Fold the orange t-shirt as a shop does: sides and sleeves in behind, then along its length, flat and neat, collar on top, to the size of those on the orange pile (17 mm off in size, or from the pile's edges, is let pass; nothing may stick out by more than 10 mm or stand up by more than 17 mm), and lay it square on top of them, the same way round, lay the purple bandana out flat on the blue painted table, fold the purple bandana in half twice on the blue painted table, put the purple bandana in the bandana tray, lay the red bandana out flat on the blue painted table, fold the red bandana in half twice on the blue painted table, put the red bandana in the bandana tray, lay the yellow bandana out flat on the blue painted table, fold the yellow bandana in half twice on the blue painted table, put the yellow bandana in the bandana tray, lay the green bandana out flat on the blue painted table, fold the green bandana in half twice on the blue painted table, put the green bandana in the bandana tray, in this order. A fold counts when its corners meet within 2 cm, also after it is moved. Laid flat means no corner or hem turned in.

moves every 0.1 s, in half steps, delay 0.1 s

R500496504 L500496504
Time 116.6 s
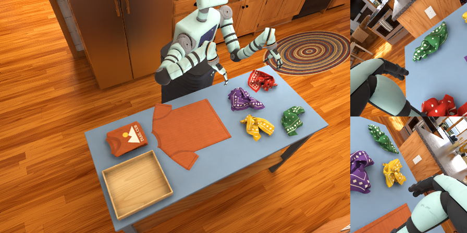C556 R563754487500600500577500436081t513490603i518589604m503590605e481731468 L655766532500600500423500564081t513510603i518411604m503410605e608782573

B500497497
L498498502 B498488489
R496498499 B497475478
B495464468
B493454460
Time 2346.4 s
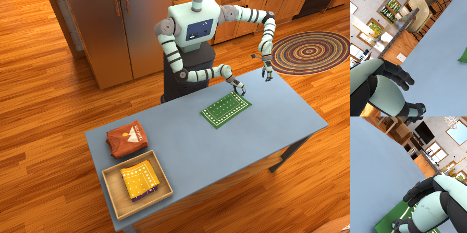C556 R612813511525595482577469445034t513516604i518563605m504562605e509778517 L650786523506598480473521594034t512484604i518437605m503438605e661741625

R498498500
hold
R498500500
R498500500
R498500500
R498500500
R498500500
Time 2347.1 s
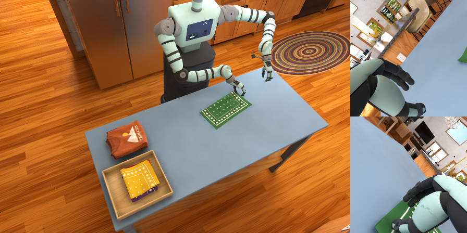C556 R612814511525595482577469445034t513516604i518563605m504562605e509778518 L650786523506598480473521594034t512484604i518437605m503438605e661741625

hold
R498498500
R496500500
R491498505
R485498508
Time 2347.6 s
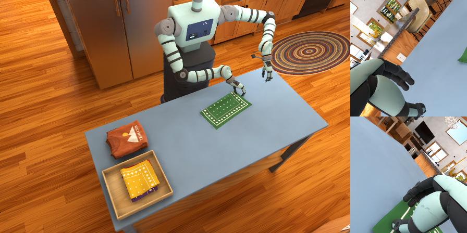C556 R612814511525595482577469445033t513516604i518563605m504562605e509778518 L650786523506598480473521594034t512484604i518437605m503438605e661741625

R475498513
R466498516
R462498517t500499500
R462498517
R464498517
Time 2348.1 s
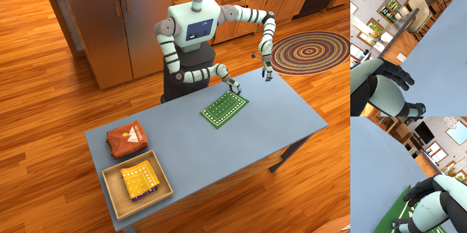C556 R605814514525595482577469445033t513517604i518563605m504562605e503782518 L650786523506598480473521594034t512484604i518437605m503438605e661741625

R466500514
R467500510500502502500
R467500510t499498501
R465500510500502500500t499497501
R467498508500502500500
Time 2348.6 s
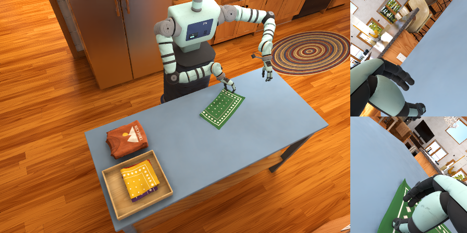C556 R595815518525595482577469444031t513518604i518563605m504562605e495786519 L650786523506598480473521594034t512484604i518437605m503438605e661741625

R467498508500502500500t499495500
R467500506500504500500
R465500506
R462498505500502500500
R462498503500502500500t500496501
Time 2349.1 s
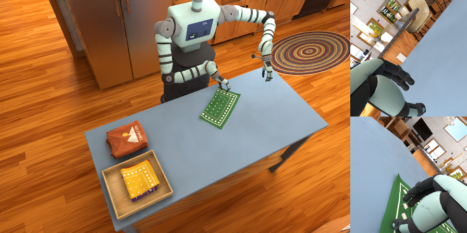C556 R586814520524595481575469442033t512517604i518563605m504562605e487789521 L650786523506598480473521594034t512484604i518437605m503438605e661741625

R464500502500502500500
R466500502500502500500
R472500501
R484500502500502500500
R492500501
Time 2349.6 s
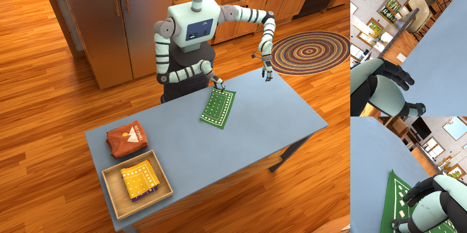C556 R578814520524595481575470441033t513516605i518563605m504562605e479791522 L650786523506598480473521594034t512484604i518437605m503438605e661741625

R496500500t499496500
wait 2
R496500500
R490500501
R484502500
R476502499
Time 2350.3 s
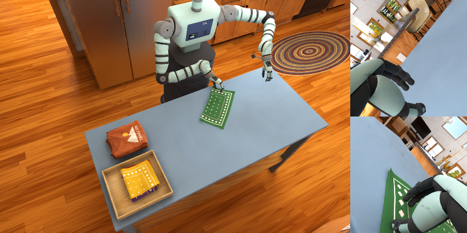C556 R576814520524595481574470440034t513516605i518563605m504562605e477791523 L650786523506598480473521594034t512484604i518437605m503438605e661741625

R468500500498502500500t498497500
R462500499t498496500
R461500497
R463500495500502500500
R467500494
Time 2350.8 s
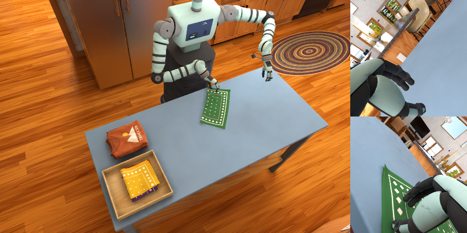C556 R567814520523595480574469440034t512515604i518563605m504562605e469791523 L650786523506598480473521594034t512484604i518437605m503438605e661741625

R469500494t499497500
R469500494498502498500
R469500494
R471500492500502500500
R471500492
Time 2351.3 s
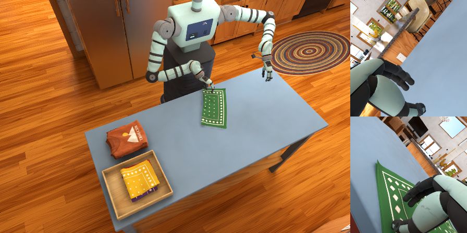C556 R559814518524595479572469439034t512515604i518563605m504562605e460789524 L650786523506598480473521594034t512484604i518437605m503438605e661741625

R470500490500502500500
R470500490500504500500t499498500
R470500488t499498501
R470500488
R472500487500502500500
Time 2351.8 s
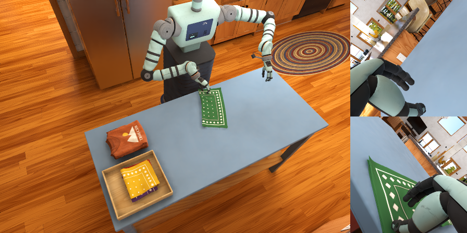C556 R552814515523595479571469437034t512516604i518563605m504562605e452787524 L650786523506598480473521594034t512484604i518437605m503438605e661741625

R472500487t500498500
R472502487498502500500
R472502487
R472500487500502500500
R470500488
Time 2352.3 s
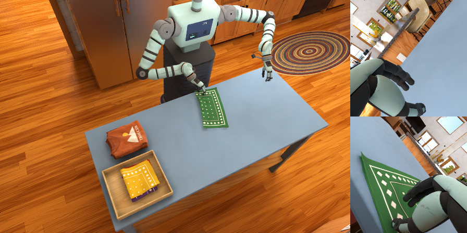C556 R545814512523595479570469436033t513517604i518563605m504562605e445783524 L650786523506598480473521594034t512484604i518437605m503438605e661741625

R470500490500502498500
R472500489500504498500t498496501
R472500487
R472500487
R470500486500502500500
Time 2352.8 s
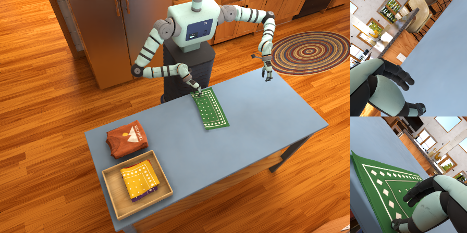C556 R538814509523595479569469434033t513516605i518563605m504562605e437778525 L650786523506598480473521594034t512484604i518437605m503438605e661741625

R470500484
R468500482498502500500t498497500
R467500480498504500500
R469500480
R473500481500502500500
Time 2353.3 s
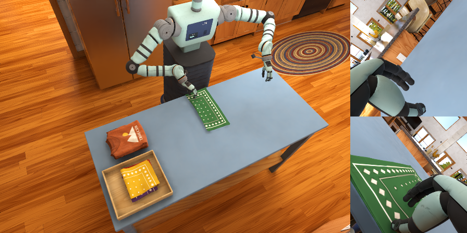C556 R529814504522595478567469433034t512515605i518563605m504562605e430771526 L650786523506598480473521594034t512484604i518437605m503438605e661741625

R478500485t499498499 L498498500
R485500490
R493500495
hold
Rt499499500
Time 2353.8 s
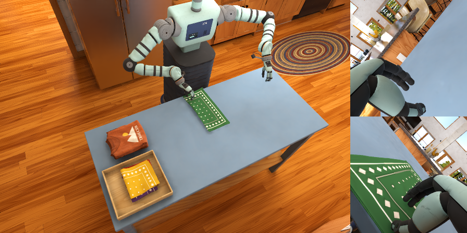C556 R525814501522595478567469432035t512515604i518563605m504562605e426767526 L650786522506598480473521594034t512484604i518437605m503438605e661741625

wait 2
R498492500t499500501
R498486500
R498484500t500501500
R498484502500502500500t501502500
R506488499
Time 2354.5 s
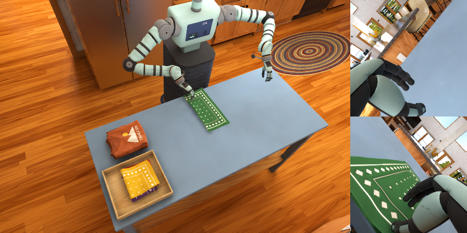C556 R525812501522595478567469432035t511514605i518563605m504562605e426766526 L650786522506598480473521594034t512484604i518437605m503438605e661741625

R515492494
R523496491
R527496489
R523498491
R517498494
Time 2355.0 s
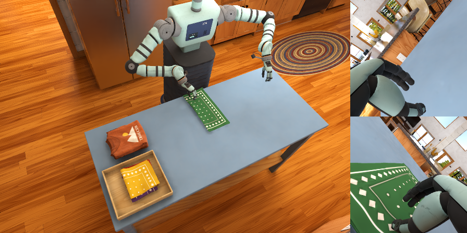C556 R529811499521595478566469431034t512516605i518563605m504562605e430769523 L650786522506598480473521594034t512484604i518437605m503438605e661741625

R508500497
R500504500
R498508502
R498508502
R500506500
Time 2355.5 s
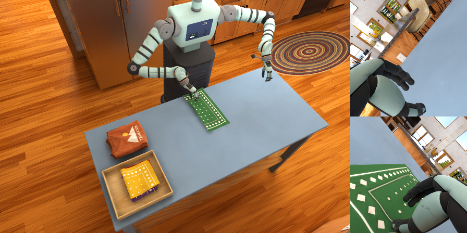C556 R532812498521595478566469431034t512516605i518563605m504562605e433771522 L650786522506598480473521594034t512484604i518437605m503438605e661741625

R500506500
hold
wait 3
R498498502
R498500502
hold
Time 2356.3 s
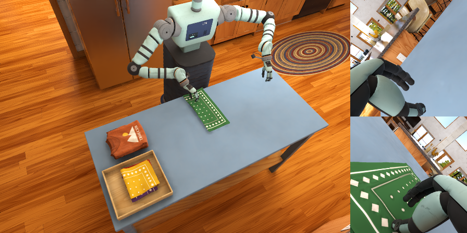C556 R532814497521595478566469432034t512516605i518563605m504562605e433771523 L650786522506598480473521594034t512484604i518437605m503438605e661741625

R498500500
hold
R498500502
R498500502
R497500504t501499500
R497500506t501498500
R497498508
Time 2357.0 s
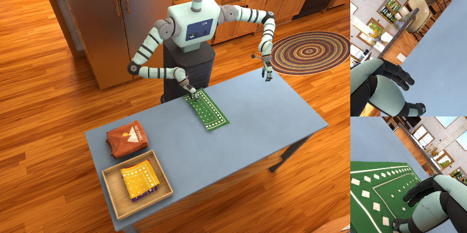C556 R532815498521595478566469432032t512518604i518563605m504562605e432772523 L650786522506598480473521594034t512484604i518437605m503438605e661741625

R497498510 L498496502
R496500513t501497500
R496500515500498500500
R496498515t500496501
R496500513t500495501
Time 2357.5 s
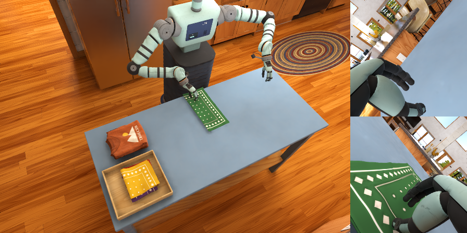C556 R531815500521595478566469432032t513518604i518563605m504562605e432772525 L650786522506598480473521594034t512484604i518437605m503438605e661741625

R495500511
R497500510
Rt500494501
R499500504
Rt501494501
